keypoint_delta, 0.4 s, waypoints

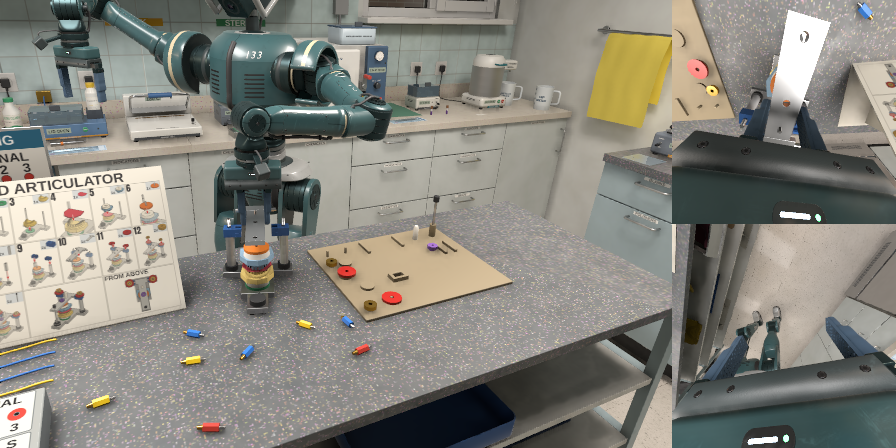R -649 259 1293, 0 100 0, -92 0 40, 110. L -155 428 925, 1 100 2, -99 1 -14, 37. Base. Camera 600, 1 43 90, 100 -3 0

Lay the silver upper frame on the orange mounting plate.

R500500500 L501509502535500501461500491
